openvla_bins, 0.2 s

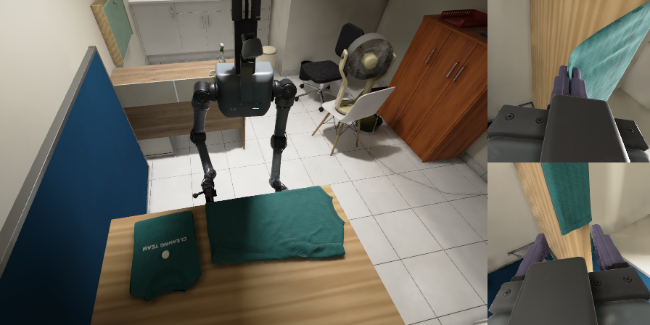R -194 223 1332, 18 33 -93, -8 -93 -35, 67. L 295 256 1439, 17 27 -95, -9 -95 -29, 7. Base. Camera 1838, 1 -67 -75

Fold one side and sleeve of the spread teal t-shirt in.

129 132 117 121 130 126 191 128 128 128 128 128 128 11 128 128 128
